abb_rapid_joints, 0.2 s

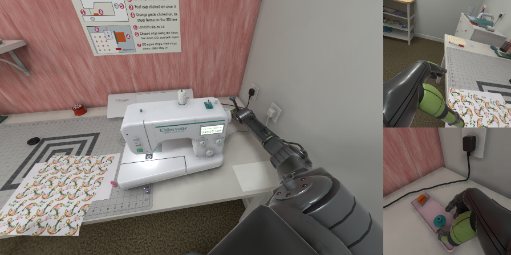R joints 23 52 -9 58 23 -35 94, 568 -662 41, 71 10 -70, 14 -99 0, 25, tips 15 19 124, 15 75 125, 6 43 74, -10 41 66, -21 39 60. L joints 7 13 9 129 -14 -82 88, 492 362 164, 77 -14 -62, -19 -98 -1, 96, tips 15 12 123, 21 -106 124, 4 -106 125, -13 -107 122, -28 -104 102. Torso joints 370. Base. Head -35 42. Camera 89 -50 596, 61 -43 -67, -58 -82 0
T_ROB_R: MoveAbsJ [22.9,51.7,-9.0,58.0,22.7,-34.7,94.3], vmax, fine, tool0;
T_ROB_R: g_MoveTo 25.3;
T_ROB_R: Set_thumb [15.1,18.8,124.4];
T_ROB_R: Set_index [15.3,75.0,125.1];
T_ROB_R: Set_middle [6.3,43.3,74.3];
T_ROB_R: Set_ring [-9.8,40.7,66.4];
T_ROB_R: Set_little [-21.1,39.5,59.8];
T_ROB_L: MoveAbsJ [6.8,12.8,8.5,128.7,-14.0,-82.0,88.1], vmax, fine, tool0;
T_ROB_L: g_MoveTo 96.0;
T_ROB_L: Set_thumb [15.0,12.0,123.1];
T_ROB_L: Set_index [21.1,-105.7,124.2];
T_ROB_L: Set_middle [4.0,-106.2,125.3];
T_ROB_L: Set_ring [-12.5,-106.9,121.5];
T_ROB_L: Set_little [-28.1,-104.4,102.2];
Set_torso [369.8];
Set_base [0.0,0.0,0.0];
Set_head [-35.3,41.6];

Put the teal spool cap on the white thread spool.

T_ROB_R: MoveAbsJ [27.9,49.4,-11.0,51.1,22.9,-31.8,91.2], vmax, fine, tool0;
T_ROB_R: g_MoveTo 18.8;
T_ROB_R: Set_thumb [15.1,23.1,124.4];
T_ROB_R: Set_index [15.3,71.6,125.1];
T_ROB_R: Set_middle [6.3,43.3,74.5];
T_ROB_R: Set_little [-21.7,39.6,59.4];
Set_base [0.1,-0.1,0.0];
